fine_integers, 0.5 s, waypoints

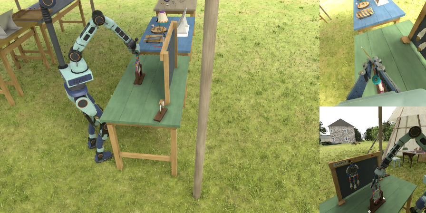R 615 47 268, 46 54 -71, 76 -65 0, 10. Base. Camera -333 -1994 1360, 39 68 -62, 85 -52 -5
61456,4689,26769,-23979,-11011,-9902,1027,0,0,0

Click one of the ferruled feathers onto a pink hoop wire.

61456,4689,25769,-23984,-10971,-9932,0,-22,43,0
